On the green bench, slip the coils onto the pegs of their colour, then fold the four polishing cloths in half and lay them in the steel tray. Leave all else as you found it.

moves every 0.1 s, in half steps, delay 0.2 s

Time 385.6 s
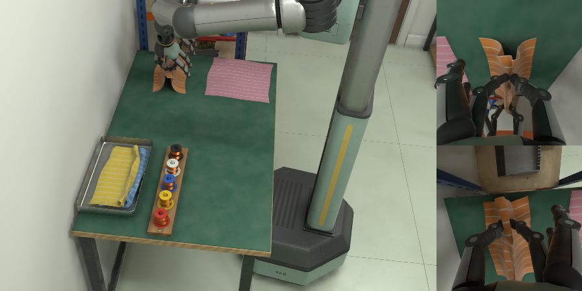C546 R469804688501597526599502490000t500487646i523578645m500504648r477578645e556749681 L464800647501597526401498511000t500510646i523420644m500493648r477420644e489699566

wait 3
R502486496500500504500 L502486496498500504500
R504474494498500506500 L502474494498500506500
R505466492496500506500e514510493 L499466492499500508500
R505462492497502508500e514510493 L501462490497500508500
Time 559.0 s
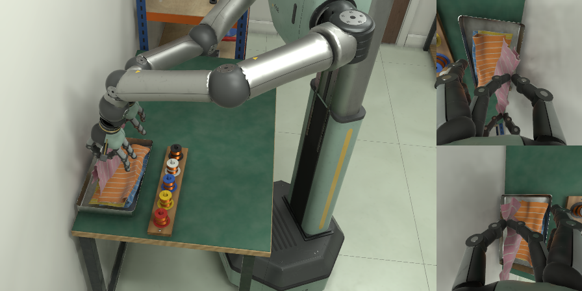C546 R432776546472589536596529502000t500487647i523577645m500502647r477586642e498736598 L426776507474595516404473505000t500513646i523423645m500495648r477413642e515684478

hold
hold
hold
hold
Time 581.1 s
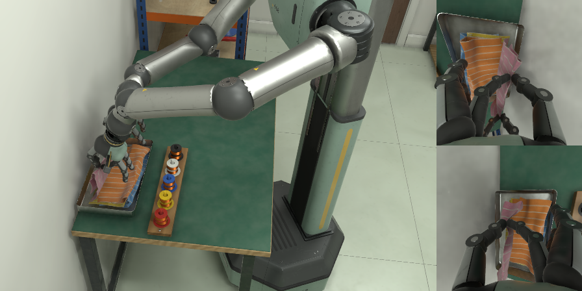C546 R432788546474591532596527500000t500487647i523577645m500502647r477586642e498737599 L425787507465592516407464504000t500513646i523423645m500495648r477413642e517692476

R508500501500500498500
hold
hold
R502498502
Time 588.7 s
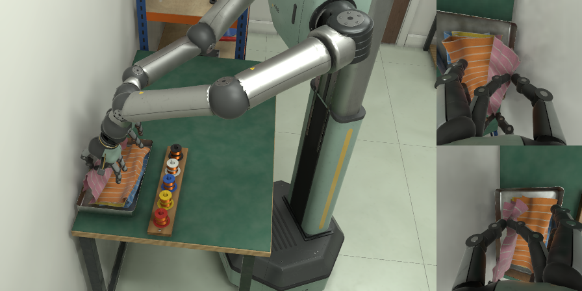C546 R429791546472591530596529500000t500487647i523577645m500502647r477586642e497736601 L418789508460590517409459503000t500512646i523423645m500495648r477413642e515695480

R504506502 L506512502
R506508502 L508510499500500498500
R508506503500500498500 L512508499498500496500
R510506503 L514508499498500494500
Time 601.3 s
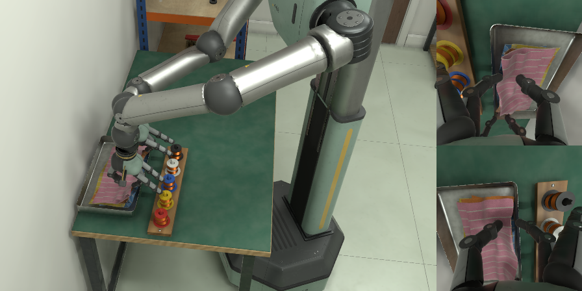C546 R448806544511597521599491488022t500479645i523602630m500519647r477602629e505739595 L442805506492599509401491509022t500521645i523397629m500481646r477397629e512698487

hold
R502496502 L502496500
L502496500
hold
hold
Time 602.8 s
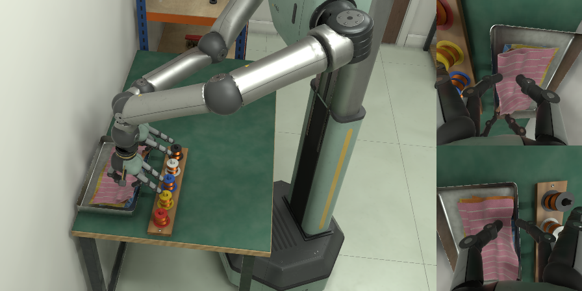C546 R448804545511597521599491489022t500479645i523602630m500519647r477602629e507741595 L442804506492599509401492509022t500521645i523397629m500481646r477397629e513697487

R502466502 L504464502
R502462502e496500502 L502462502
R502462502e494498502 L502462502
R502462504 L502464502
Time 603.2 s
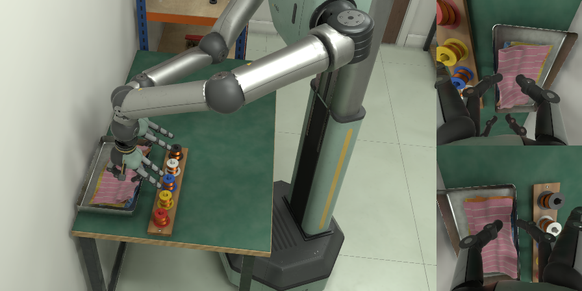C546 R448797544511597521599491488022t500479645i523602630m500519647r477602629e507741596 L442796506492599509401491509022t500521645i523397629m500481646r477397629e513693483

R502464502 L502464502
R502470502 L504470502
R502478502 L502476502
R502488502 L502486502
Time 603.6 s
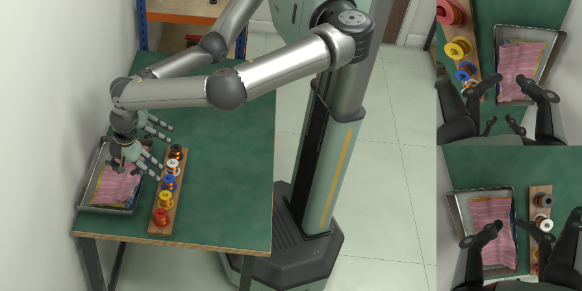C546 R448790545511597521599491489022t500479645i523602630m500519647r477602629e507741596 L442789506492599509401491509022t500521645i523397629m500481646r477397629e514689481

hold
hold
R502498502 Li500502502
Li500508507r500507506
Lr500508507
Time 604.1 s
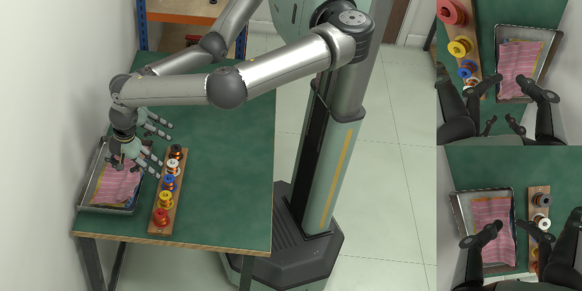C546 R448789545511597521599491488022t500479645i523602630m500519647r477602629e507741596 L442788506492599509401491508022t500521645i523397629m500481646r477397629e514688481

Li500508506r500508507
Li500508506r500508506
Li500508506r500508506
Li500509506r500509506
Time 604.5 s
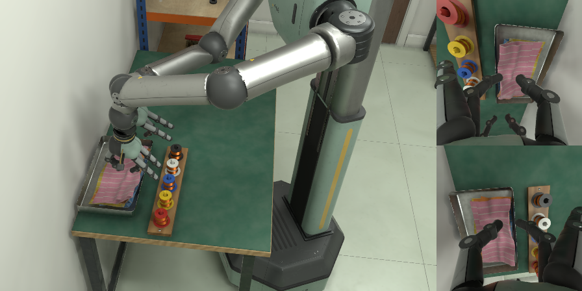C546 R448789545511597521599491489022t500479645i523602630m500519647r477602629e507741596 L442788506492599509401492509022t500521645i523407637m500481646r477406637e514688481

Li500509505r500509505
Li500509505r500509505
Li500509505r500509505
Li500509504r500509504
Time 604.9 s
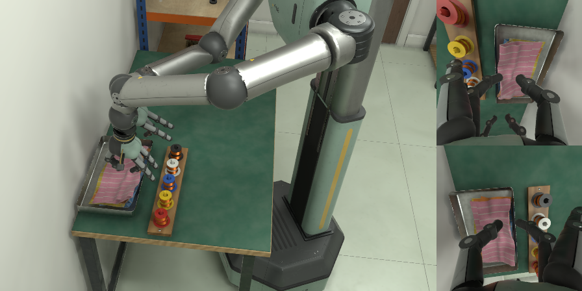C546 R448789545511597521599491489022t500479645i523602630m500519647r477602629e507741596 L442788506492599509401492509022t500521645i523418644m500481646r477417644e514688481

Li500509504r500509504
Rr500496504 Li500509504r500509504
Ri500494505r500492506 Li500510503r500510503
Ri500492507r500492506 Li500510503r500510503
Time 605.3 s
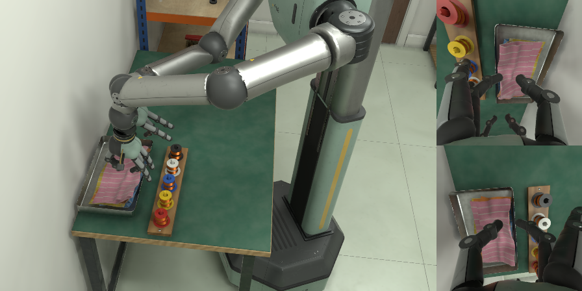C546 R448789545511597521599491489022t500479645i523602630m500519647r477602630e507741596 L442788506492599509401492509022t500521645i523428649m500481646r477428649e514688481

Ri500492506r500492506 Li500510503r500510503
Ri500492506r500492506 Li500510502r500510502
Ri500491506r500491505 Li500510502r500510502
Ri500491505r500491505 Li500510502r500510502
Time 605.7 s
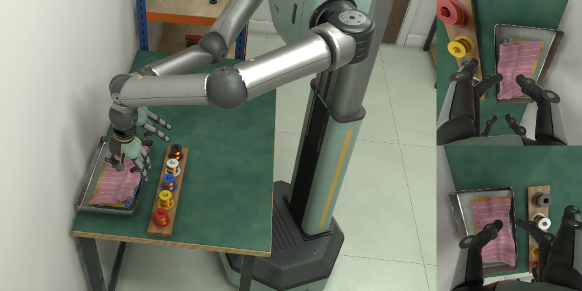C546 R448789545511597521599491489022t500479645i523592638m500519647r477592638e507741596 L442788506492599509401492509022t500521645i523440653m500481646r477440652e514688481

Ri500491505r500491505 Li500510501r500510501
Ri500491505r500491505 Li500510501r500510501
Ri500491504r500491504 Lr500510501
Ri500491504r500491504 Li500506500r500509500
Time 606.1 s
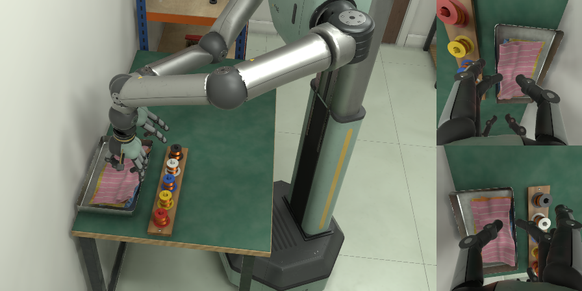C546 R448789545511597521599491489022t500479645i523583643m500519647r477582643e507741596 L442788506492599509401492509022t500521645i523451654m500481646r477451654e514688481

Ri500491504r500491504 Li500505500
Ri500490504r500490503 Li500504500r500505500
Ri500490503r500490503 L502498502i500504500r500505499
R500500500498500502500i500490503r500490503 L502500500
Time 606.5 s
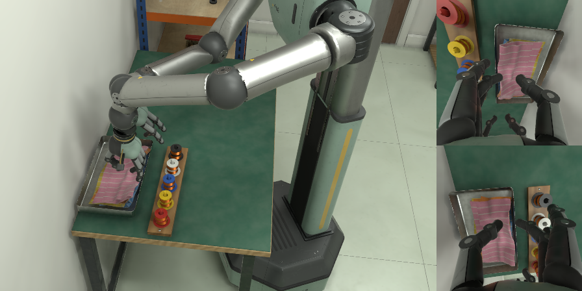C546 R448789545511597521599491489022t500479645i523570649m500519647r477570649e507741596 L442788506492599509401492509022t500521645i523459654m500481646r477461654e514688481

R498504496494500504500i500490503r500490502 L500504500i500503499r500503499
R498506496494500506500i500490502r500490502 L500506500498500500500r500504499
R498506496494498506500i500490502r500490502 L500508500496500500500i500502499r500504499
R496506496492498505500i500490502r500490501 L500508500496500500500i500503499r500504499
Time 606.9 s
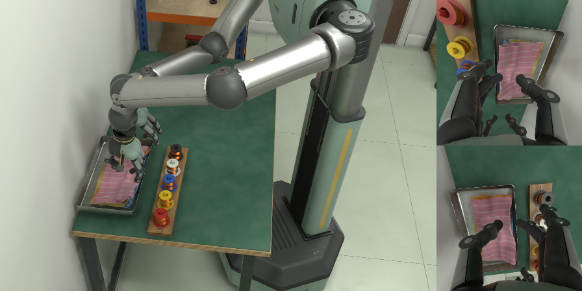C546 R448790544508598519599494489022t500479645i523558653m500519647r477557651e507742597 L441789505492599509401492508022t500521645i523463654m500481646r477466653e513689482

R496506496492500505500i500490501r500490501 L500508500496500502500i500504499r500503499
R496506494492500507500i500490501r500490501 L500508498496500502500i500504499r500503499
R498506494492500507500r500490500 L500508498496500500500i500504499r500503499
R498506494494500506500i500493500r500490500 L498508500i500504499r500503499
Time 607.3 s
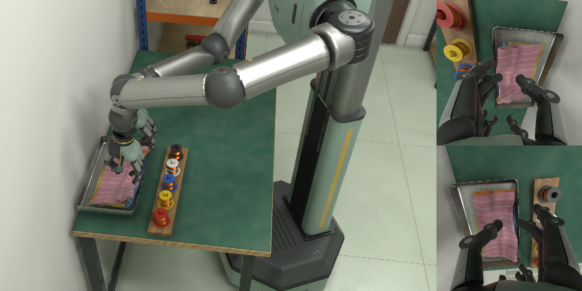C546 R446792542504599513599497490022t500479645i523546654m500519647r477546653e509744597 L441791505492599506401491509022t500521645i523467653m500481646r477470652e513690483

R496506496494500504500r500491500 L500508500496500500500i500504499r500503499
R496506496492498505500i500496500r500492499 L500508500i500503499r500503499
R496506496492498507500i500496499r500494499 L500508500496500500500i500503499r500503499
R496506494492500507500r500495499 L500508500i500503499r500503499
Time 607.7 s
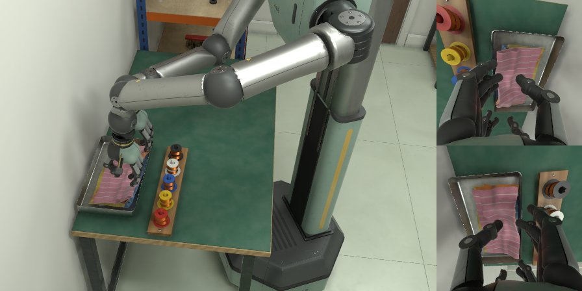C546 R445793540500600509600500490022t500479645i523540654m500519647r477535653e510745598 L440794504492600504401491509022t500521645i523471651m500481646r477474650e512691485

R498506494492500505500i500497499r500495499 L500506500496500500500i500503499r500502499
R498506496494500504500i500497499r500496499 L500504498i500503499r500502499
R498504498496500504500i500496499r500497499 L502504500i500502499r500502499
R500502498496500504500i500496499r500497499 Li500502499r500502499
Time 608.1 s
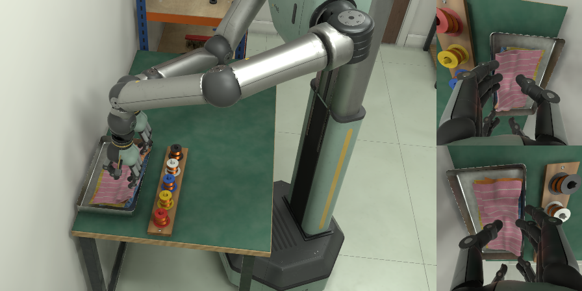C546 R444795539496600504599504490022t500479645i523535653m500519647r477529651e511746599 L439795504492600501401492509022t500521645i523474650m500481646r477476649e511692487

Ri500496499r500497499 Li500502499r500502499
R502498502i500496499r500497499 Li500502499r500502498
Rr500497499 Li500502499
Ri500497499r500498499 Li500502499r500501499
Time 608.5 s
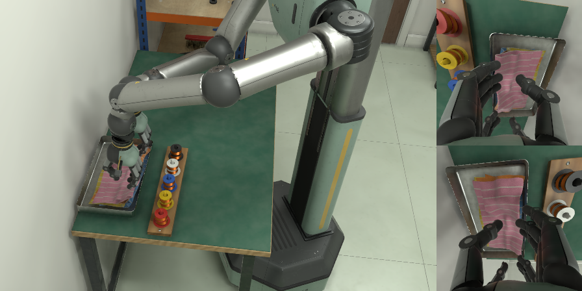C546 R444796538495600502599506490022t500479645i523530652m500519647r477525650e512747600 L439796504492600501401492509022t500521645i523477649m500481646r477479647e511692488

R502506502i500497499r500498499 L502504502i500502499
R502514502i500497499r500498499 L502512502i500502498
R502518502i500497499r500498499 L502518502
R502518502r500498499 L502518502i500501499
R502520502i500498499r500498499 L502520502
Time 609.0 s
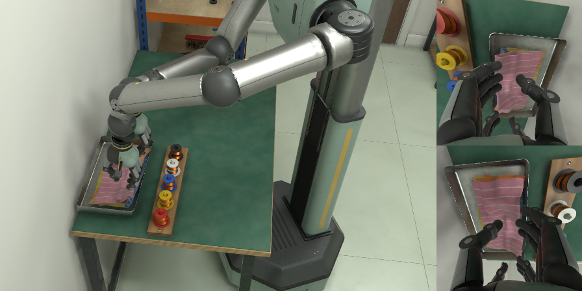C546 R443798538495600502599506490022t500479645i523527651m500519647r477523649e512747600 L439798504492600501401492509022t500521645i523480647m500481646r477480647e511694489

R500520502i500498499r500498498 L502518502
R500518502i500498499 L502516502
R500514502i500498499r500499499 L504516502
R500514502i500498499 L504514502
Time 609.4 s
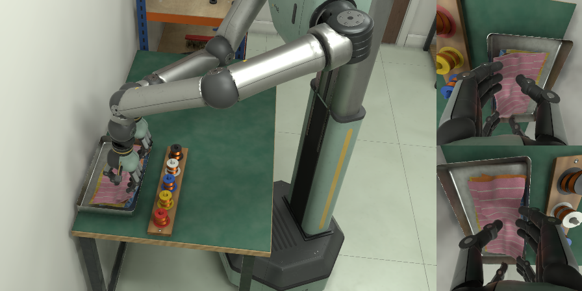C546 R443803538495600502599505490022t500479645i523524650m500519647r477520647e512747600 L439802504492600501401492509022t500521645i523480647m500481646r477480647e511697491

R500512502i500498499 L502510502
R500510502i500498499 L500508502
R500510502i500498498 L500508502
R500510502 L502508502
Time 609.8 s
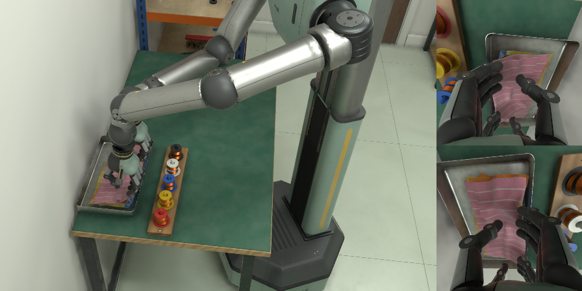C546 R443806538495600502599506490022t500479645i523522648m500519647r477520647e512747600 L439806504492600501401492509022t500521645i523480647m500481646r477480647e510699493

R500510502i500499499 L502508502
R500510502 L502508502
R500510502 L502508502
R500510502 L502506502
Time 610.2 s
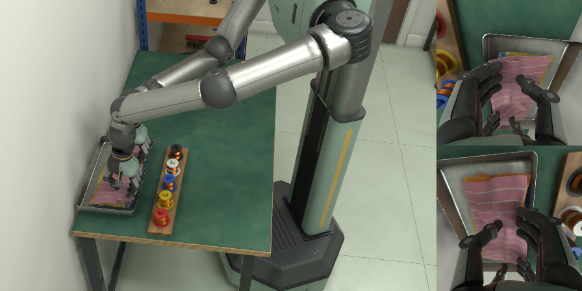C546 R442809538495600502599505490022t500479645i523520647m500519647r477520647e512747600 L438808504492600501401492509022t500521645i523480647m500481646r477480647e510701496

R500510502 L504508502
R500510502 L504508500
R500508502 L502506502
R502504502 L502502502
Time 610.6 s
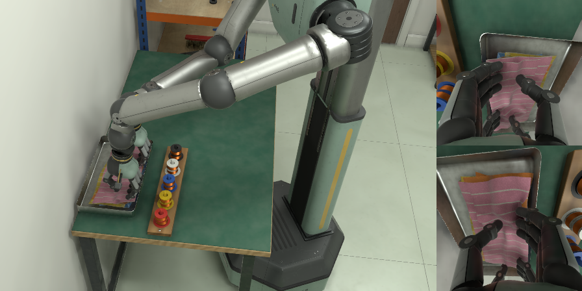C546 R442812538495600502599506490022t500479645i523520647m500519647r477520647e511746599 L438811504492600501401492509022t500521645i523480647m500481646r477480647e510703498

hold
hold
hold
hold
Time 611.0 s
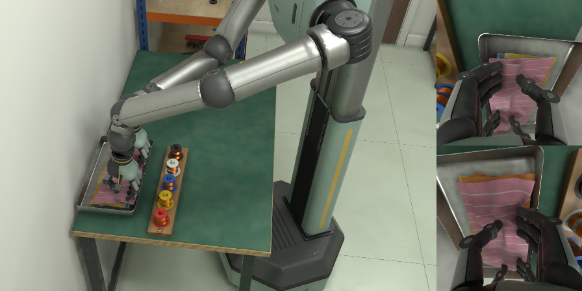C546 R442813538495600502599506490022t500479645i523520647m500519647r477520647e511746599 L438812504492600501401492509022t500521645i523480647m500481646r477480647e510703498

R502490502 L504488502
R502480504502500500500 L504478502500500502500
R502472504504500500500 L504472500
R502468504504500502500 L506470500502500500500
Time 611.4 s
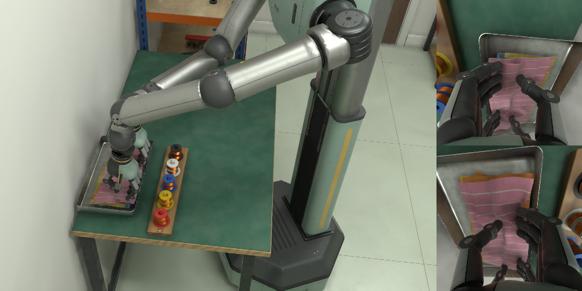C546 R442811539495600503599505490022t500479645i523520647m500519647r477520647e511746600 L438809504491600501401491509022t500521645i523480647m500481646r477480647e510702496

R502466504504500502500 L504468502
R502466506504500502500 L504470502
R502466506 L504468502502500502500
R502468506504500500500 L504468500
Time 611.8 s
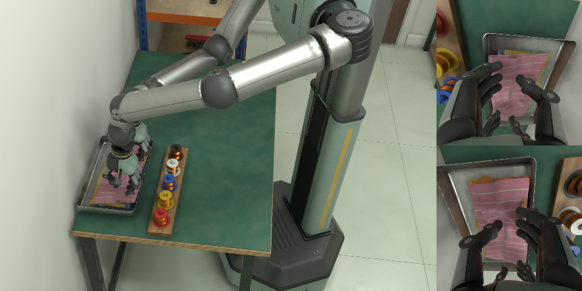C546 R442804539494600506599507491022t500479645i523520647m500519647r477520647e511746600 L438803504491600502401491509022t500521645i523480647m500481646r477480647e510697492

R502468504504500500500 L504468500
R502468502504500502500 L504468502
R502468506504500502500 L504468500502500500500
R502468506504500502500 L504470502
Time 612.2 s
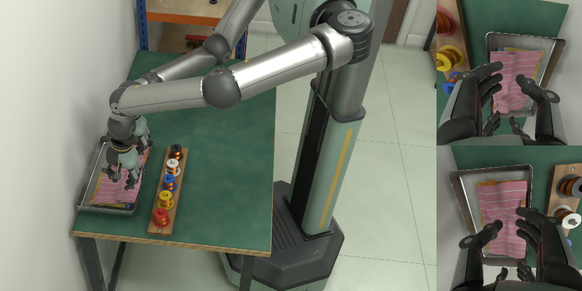C546 R442797540493599509599508491022t500479645i523520647m500519647r477520647e510746600 L438796503490599503401490509022t500521645i523480647m500481646r477480647e511693487

R502474504 L502474502
R502478504502500500500 L502480502
L502488502
hold
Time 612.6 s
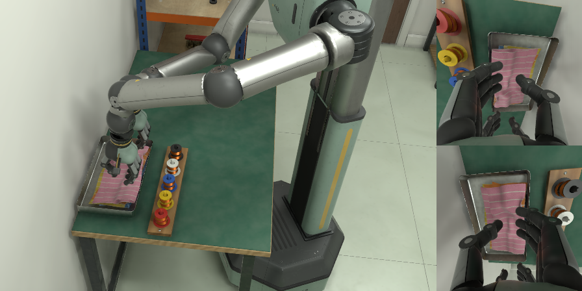C546 R443791541492599511599509491022t500479645i523520647m500519647r477520647e509745600 L438791503490599504401490509022t500521645i523480647m500481646r477480647e512690485

R502498502
hold
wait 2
R502494504500500502500t500497500i500568493m500503500r500569493 L504492502500500502500t500504500i500431493m500496500r500432493
R505490508500500504500t500493500i500581484m500507500r500581484 L506488500t500507500i500419484m500493500r500420484
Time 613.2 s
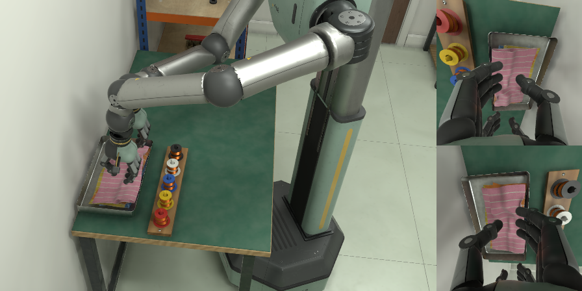C546 R443791541492599511599509491022t500479645i523520647m500519647r477520647e509745600 L438791503490599504401490509022t500521645i523480647m500481646r477480647e512690485

R507486512498498506500t500490500m500510500 L506482498500500502500t500510500m500490500
R509482513496498506500t500489500i500529483m500511500 L506478498500500504500t500512500m500488500
R513478517497500508500t500488500i500510492m500512500r500511491 L508472497500500504500t500513500i500489491m500488500r500488491
R513476521497500510500t500488500m500512500r500505496e502514532 L510470497500500504500t500513500m500488500
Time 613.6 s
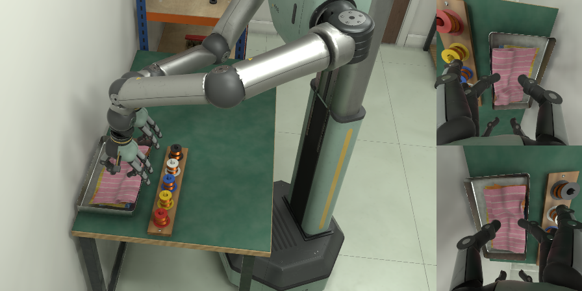C546 R443789542490599511599511492033t500474645i523592638m500525647r477592638e509747602 L439789503489599504401489509034t500526645i523408638m500475646r477409638e513688482

R514476525497500512500t500487500m500512500 L512466493500500504500t500513500m500488500
R514474531497500512500t500487500m500512500 L513464489500500504500t500513500i500499499m500488500
R518476535497500510500t500487500i500501499m500512500 L517466485502500504500t500513500m500488500e516478471
R518478537497500508500t500487500m500512500 L519468479500500504500t500513500m500488500
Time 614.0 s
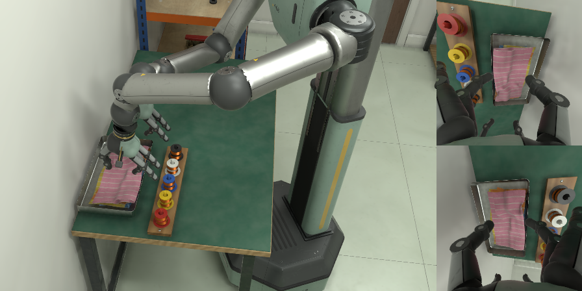C546 R446784547481598507598520491063t500459645i523602630m500540647r477603629e512752612 L440782502485599504402485509065t500542645i523398629m500459647r477397629e517684475

R519484541494500506500t500487500m500512500 L522474475498498504500t500512500m500488500
R517488543492500507500t500487500m500511500 L524478470498494504500t500512500m500488500
R517492545494500506500t500488499m500511499 L526482468498494502500t500514500m500489500
R517494547494500504500t500488499m500511499 L526484466496496502500t500513500m500489500
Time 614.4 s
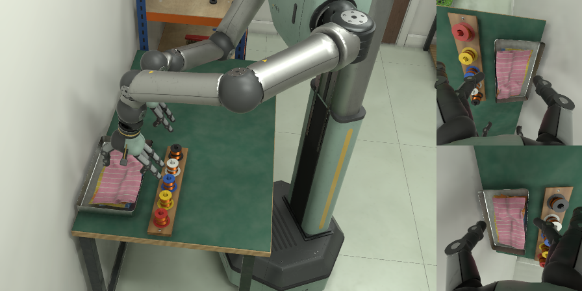C546 R449780554475597504596525491089t500447646i523603629m500553647r477603629e514755619 L444776497483598504402482508091t500555645i523398629m500446647r477397629e521680469

R517494547494500504500t500490500m500512500 L528486464496496502500m500489499
R519494547496500504500t500488500m500511500 L528488464498494502500t500510500m500491500
R519494547496500504500t500492500 L528488464498494502500t500506500
R519496547496500504500t500495499 L528488466496496502500t500505499
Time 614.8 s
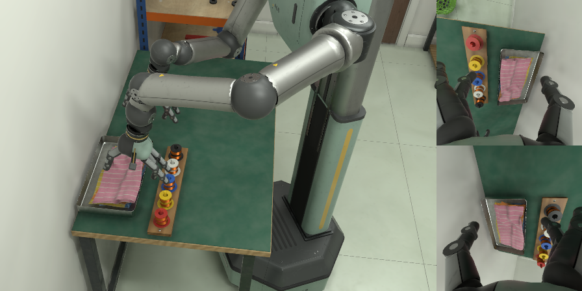C546 R453778565471596499595529490120t500432645i523603629m500570647r477603629e523760631 L450773488480598501402480504122t500570645i523398629m500430647r477397629e530678459

R519496549496500504500 L528488464496496502500
R519496549494502502500 L528488464498496502500
R517494547494502502500 L528486464498496502500t500501500
R517494547496500504500t500499500 L528486464496496502500
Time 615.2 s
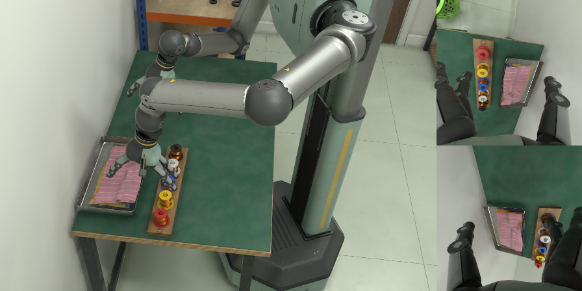C546 R457777575468595496594532488126t500426645i523603629m500574646r477603629e531762639 L456770480478598498402478501126t500575645i523398629m500426647r477397629e537676453

R519496549496500504500 L528488464496496502500
R519496547494500504500e540504531 L528490466498494502500
R517494545494500504500e538502528 L526488466498494502500
R517494543496502504500e539502520 L524488468498496502500
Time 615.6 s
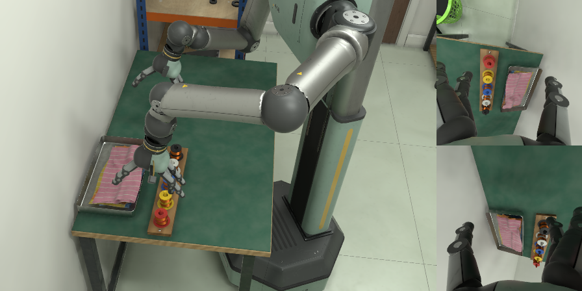C546 R461776585465593492593534487126t500424645i523603629m500574646r477603629e541764646 L462768471477597496403477498126t500576645i523398629m500426647r477397629e545675448

R516496537496502504500e539500514 L520490473
R514498533 L519492477498498500500
R510498527498500502500 L515492483496496500500
R507498522498500502500 L513494485
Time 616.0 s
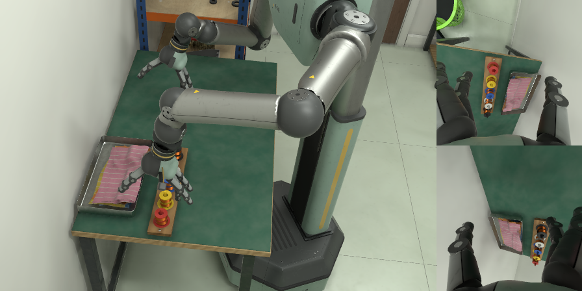C546 R464775594462592489592536485126t500424645i523603629m500574646r477603629e550764650 L466766464475597494403475496126t500576645i523398629m500426647r477397629e550674445

R507498516 L509496491
R505498512498500502500 L506496496500500502500
L504496498
R502498504500500500500
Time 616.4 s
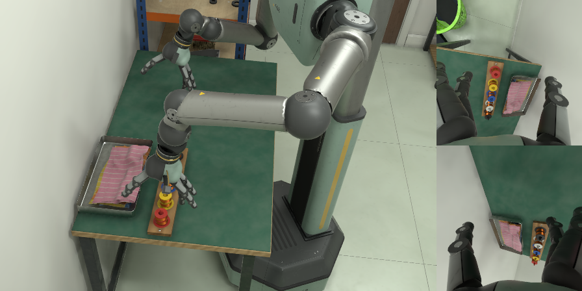C546 R465775597461591488592537485126t500424645i523603629m500574646r477603629e554764650 L469765461475597492403475495126t500576645i523398629m500426647r477397629e553674444

hold
hold
hold
hold
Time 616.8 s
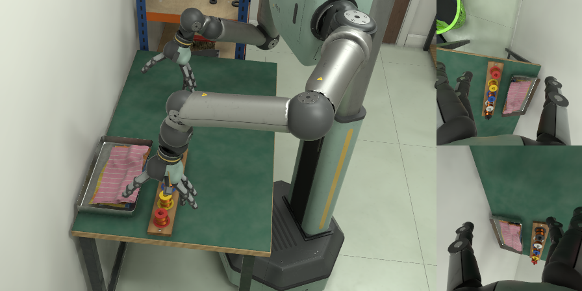C546 R466775598461591487592537485126t500424645i523603629m500574646r477603629e555764650 L469765461475596492404474495126t500576645i523398629m500426647r477397629e553674443

hold
hold
hold
hold
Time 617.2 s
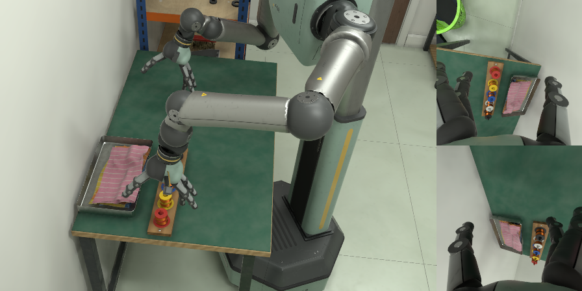C546 R466775598461591487592537485126t500424645i523603629m500574646r477603629e555764650 L469765461475596492404474495126t500576645i523398629m500426647r477397629e553674443

hold
hold
hold
hold
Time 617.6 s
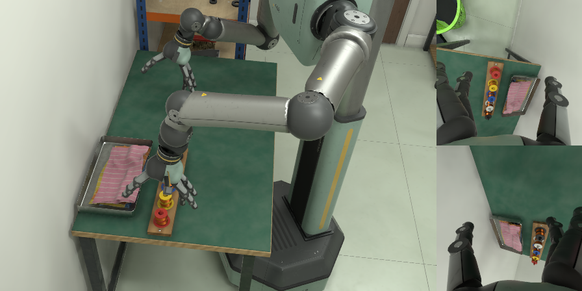C546 R465775598461591487592537485126t500424645i523603629m500574646r477603629e555764650 L469765461475596492404474495126t500576645i523398629m500426647r477397629e553674443

done
